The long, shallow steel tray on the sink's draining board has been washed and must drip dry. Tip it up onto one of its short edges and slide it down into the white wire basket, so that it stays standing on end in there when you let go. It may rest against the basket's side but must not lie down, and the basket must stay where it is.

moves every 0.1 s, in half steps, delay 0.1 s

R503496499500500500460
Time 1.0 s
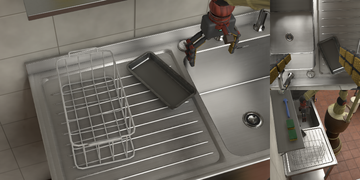C553 R563775494500600501405500469132e608657413

R497502505503496504460
R492510516503488511460
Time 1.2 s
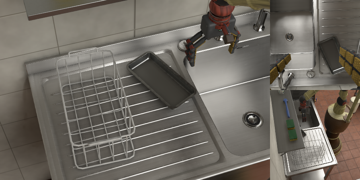C553 R562776495499600501405500468132e608657413

R486532527505482516500
R480560539507478522460
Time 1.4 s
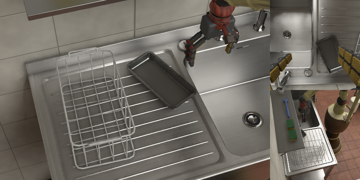C553 R561777496495600502407496463125e608657413

R477586540508476523460
R478598538508476523460
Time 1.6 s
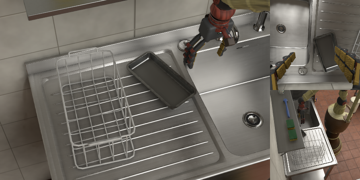C553 R558785501488599503411490455108e608660418

R477600531508478523460
R479598527511478522460
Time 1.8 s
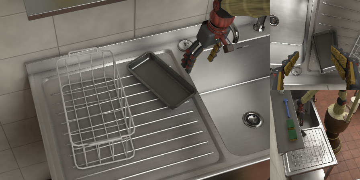C553 R556796505480598504416485447089e606665424

R482586518510480519460
R485566510506486514461
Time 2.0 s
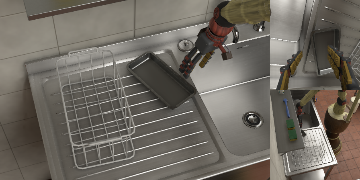C553 R553807508473596505422481440071e605670430

R491540504504494509500
hold
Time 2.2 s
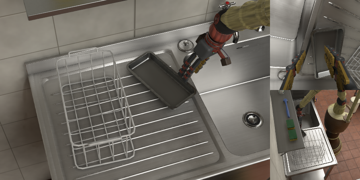C553 R551813509468595505426479437053e604675434

hold
hold
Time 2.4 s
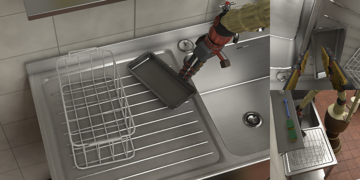C553 R551814509468594506426479436037e604677435

hold
hold
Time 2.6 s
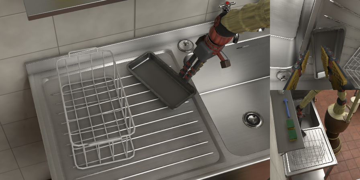C553 R551814509467594506426479436037e604676434

hold
R504496497
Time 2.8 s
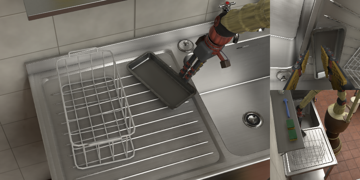C553 R551814509467594506426479436037e604677435

R504494497
hold
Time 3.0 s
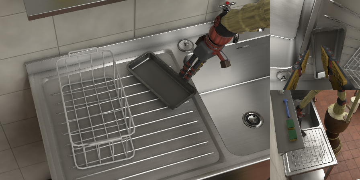C553 R551814509467594506426479436037e604676434

hold
R501500498500498500500
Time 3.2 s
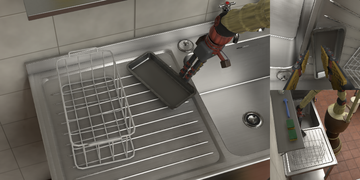C553 R551814509467594506426479436037e604676434

R499518502
R496536503
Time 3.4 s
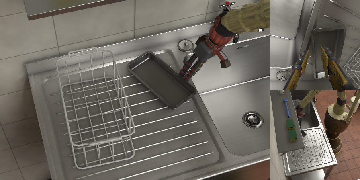C553 R551815509467594506426479436037e604676435

R492546503500498500500
R488544501
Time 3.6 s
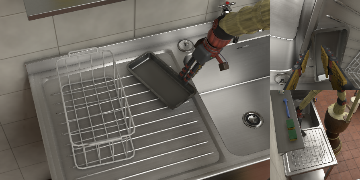C553 R550820509468594506426479436037e603679437

R491536500
R494522499
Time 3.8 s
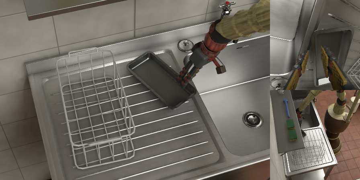C553 R548825510468595505427479435037e601683439

R498508499
hold
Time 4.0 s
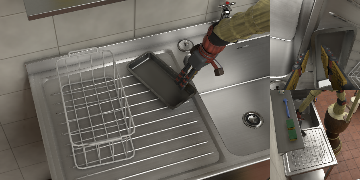C553 R548827510468594506427479435037e600684440

hold
hold
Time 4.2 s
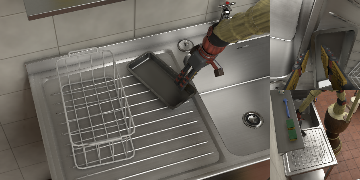C553 R548827510468594506427479435037e600685440

hold
R503496499499500502464
hold
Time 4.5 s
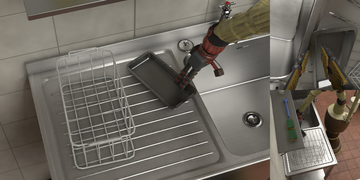C553 R548827510467594506427479435037e600685441

R503496499500500500500
hold
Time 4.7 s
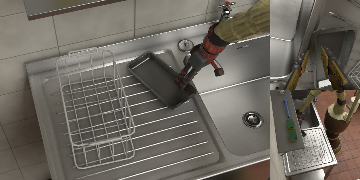C553 R548827510467594505427478435036e600685441

hold
hold
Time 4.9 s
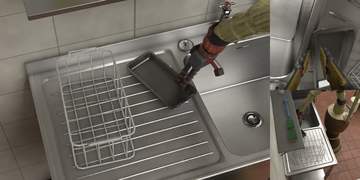C553 R548827510467594505427478435026e600685441

hold
hold
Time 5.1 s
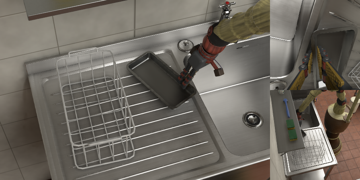C553 R548827510467594505427479435004e600685441

hold
hold
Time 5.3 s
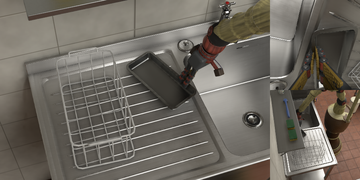C553 R548827510467594506427479435003e600685441

hold
hold
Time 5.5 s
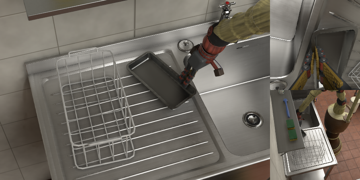C553 R548827510467594506427479435003e600685441

R507486495
R514468491
R520444488
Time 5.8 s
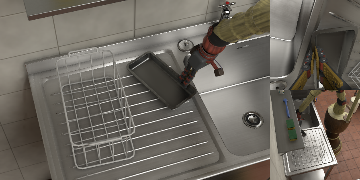C553 R548827510468595505427479435003e600684440

R524422484
R526410476498502504500
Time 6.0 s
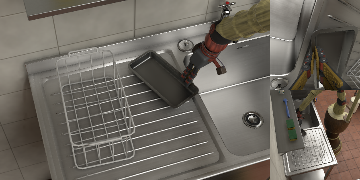C553 R550822508468595505427479435003e602681437

R524402472494506503500
R518402466486514504500
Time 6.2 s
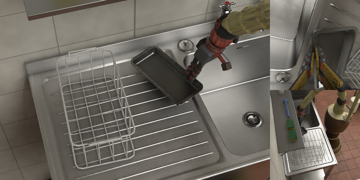C553 R553811505467594505426478436003e607672430

R511404465480522508500
R504410462475526509500
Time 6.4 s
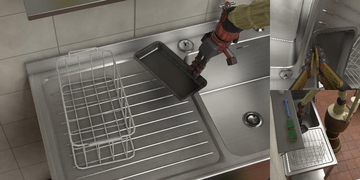C553 R554803502467594503424475440003e608669427

R499412459472526510500
R494414456474526511500
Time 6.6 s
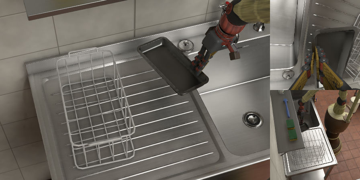C553 R555794498464593499419469450003e611664423

R488416453474526511500
R483422450475528509500
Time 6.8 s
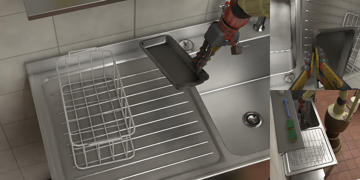C553 R554786494461592493416462462003e613661419

R478424452474528511500
R472428449474526511500
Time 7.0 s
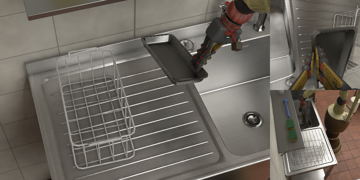C553 R553778489458590490414457474003e614658414

R468430449474526511500
R464434447472526510500
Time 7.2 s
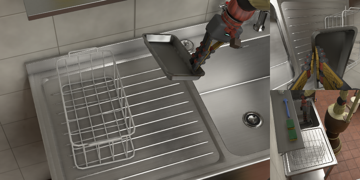C553 R550771484454587486413452487003e615655410

R462436448474526511500
R456440450475526509500
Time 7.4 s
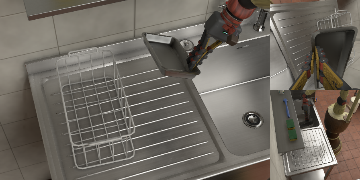C553 R545763477449584481414449504003e617652405

R453444448475528509500
R450446449476528512500
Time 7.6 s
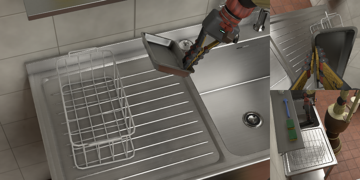C553 R540757471445581479417448517003e617651401

R447450450476526512500
R446454451474526511500
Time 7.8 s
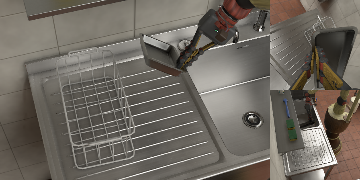C553 R535753467441578478420447528003e617650399

R442458451474526511500
R439460452476526512500
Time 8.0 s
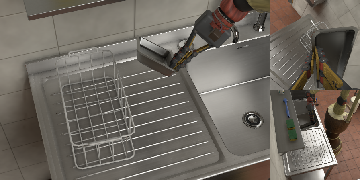C553 R529749462437574477425448540003e618649396

R437464456477528510500
R436468458477528510500
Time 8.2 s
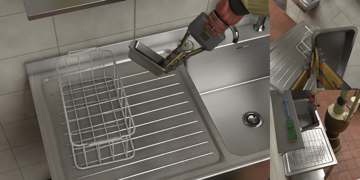C553 R522745457432570477431450552003e618649394

R434470458477526510500
R432474462477526510500
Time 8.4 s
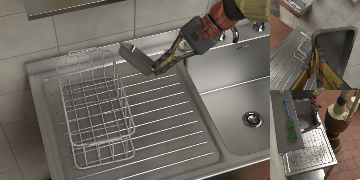C553 R515742453428566478438453563003e618648391

R432480466477528510500
R431484468476528512500
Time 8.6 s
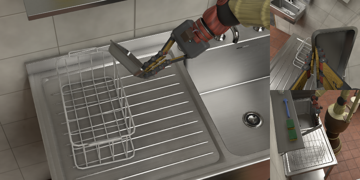C553 R508740449424562479446458573003e617648390

R430486470474528511500
R430490474475528509500
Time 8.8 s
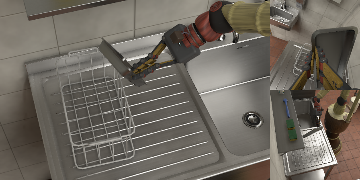C553 R500739445420557482455464582003e616648389

R427492480477528510500
R428496482477528510500
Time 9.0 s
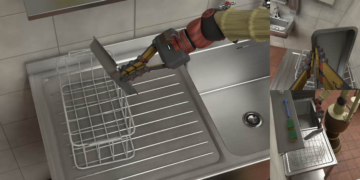C553 R492738443417553485465471589002e614648389

R428500487477528510500
R429504492477528508500
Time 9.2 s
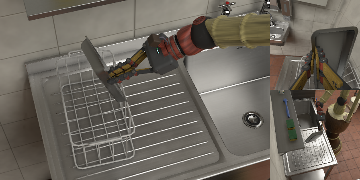C553 R484738441414550488475479594002e611649389

R429510497477528508500
R435510500482522509500
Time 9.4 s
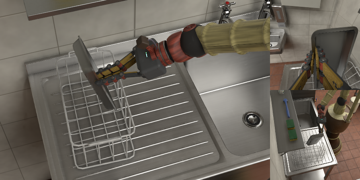C553 R476739440412546493485487598002e607651390

R444512502490514506500
R461508505495506504500
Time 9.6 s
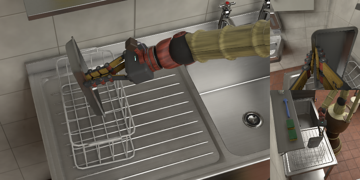C553 R468741440410544497494494600002e602653392

R485500503499502502500
hold
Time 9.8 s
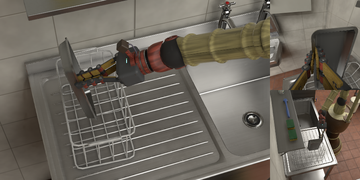C553 R462743441410543498496497600002e598655393

hold
R504494497
